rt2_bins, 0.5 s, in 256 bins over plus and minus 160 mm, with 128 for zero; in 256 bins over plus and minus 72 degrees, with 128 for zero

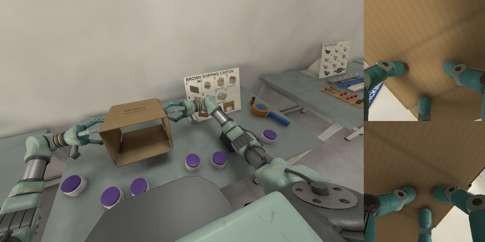R 561 -116 196, 1 100 1, 28 -1 96, 27, tips 0 -22 146, 19 11 146, -18 11 146. L 560 160 185, 0 -100 0, -29 0 -96, 57, tips 0 36 147, 31 -18 146, -32 -18 147. Base. Head -20 44. Camera 103 -28 593, 67 -25 -70, -35 -94 0

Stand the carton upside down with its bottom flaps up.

0 129 87 122 128 188 129 198 128 128 128 127 129 128 128 128 128 126 87 126 128 188 128 155 128 128 128 128 128 128 129 128 128 128 128 128 128 128
